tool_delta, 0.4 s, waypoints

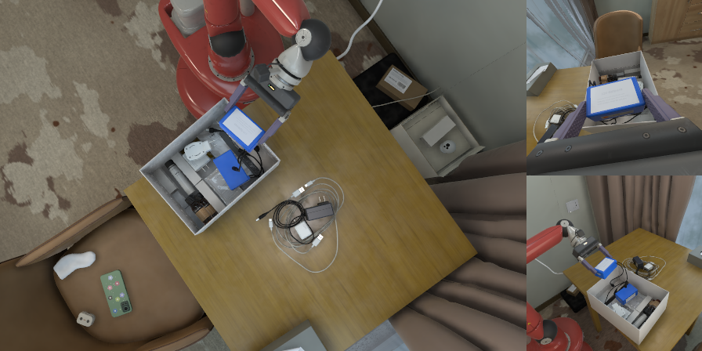R -31 838 180, -58 53 -62, -73 1 69, 94. Camera 1050, 1 100 7, 100 -1 0

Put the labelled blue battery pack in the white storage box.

R502490658506488496490
